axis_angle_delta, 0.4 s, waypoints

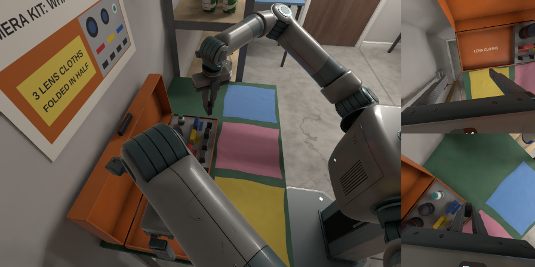R 621 -226 916, 7 -12 -99, -85 -52 1, 19. L 622 283 1019, 0 0 -100, 0 -100 0, 128. Base. Camera 535 423 1503, 12 -64 -76, -99 -16 -2

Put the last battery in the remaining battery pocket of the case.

right position: -0.8 3.3 -0.7; rotation: 0.00 -0.01 -1.00 27.9; gripper: 1.7
left rotation: -0.26 -0.80 0.55 0.1
base: 0.0 0.0 0.0
